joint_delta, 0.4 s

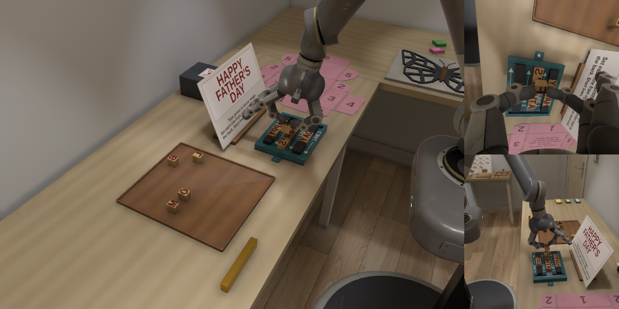R joints -27 27 -59 130 41 43 -82, 475 -168 90, 20 1 -98, 98 1 20, 17, tips 0 -22 158, 30 107 171, 0 18 160, -30 106 171. Torso joints 693. Camera 294 713 697, 28 -73 -63, -93 -36 0

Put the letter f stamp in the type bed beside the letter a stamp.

R680544549466583504390485t500502499i500500500m500497498r500500500
